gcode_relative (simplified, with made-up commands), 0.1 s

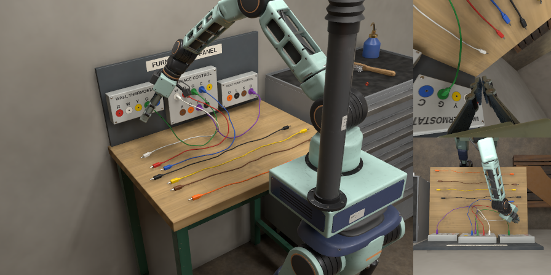R 654 281 155, 31 48 -82, -84 54 0, 4. Base. Camera -622 742 785, 77 -42 -48, -51 -86 -6

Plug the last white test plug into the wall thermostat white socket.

G91 G1 X-1.1 Y1.3 Z-6.4 A-0.2 B0.0 C4.0 S7.1
